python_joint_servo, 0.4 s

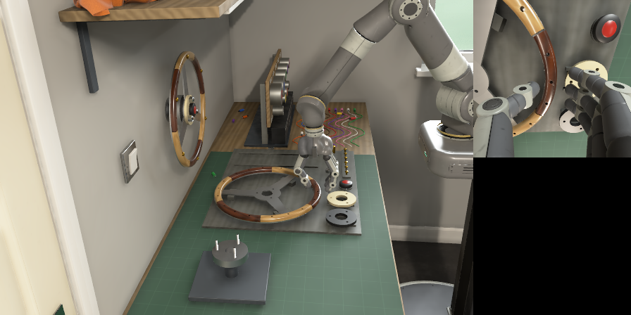R joints -30 31 -26 120 11 44 157, 497 64 80, -7 0 -100, -100 0 7, 42, tips 0 -33 178, 30 35 180, 0 32 180, -30 35 180. Torso joints 812. Base. Camera 473 1546 879, 18 -89 -43, -98 -17 -6
arm.servo_j([-0.524, 0.539, -0.448, 2.091, 0.192, 0.771, 2.747])
arm.gripper.move(0.042)
arm.move_thumb(0.000, -0.033, 0.178)
arm.move_index(0.030, 0.035, 0.180)
arm.move_middle(0.000, 0.032, 0.180)
arm.move_ring(-0.030, 0.035, 0.180)
torso.move(0.812)
base.move(0.000, 0.000, 0.000)

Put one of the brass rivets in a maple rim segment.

arm.gripper.move(0.152)
arm.move_thumb(0.000, -0.091, 0.176)
arm.move_index(0.030, 0.116, 0.164)
arm.move_middle(0.000, 0.090, 0.178)
arm.move_ring(-0.030, 0.117, 0.163)
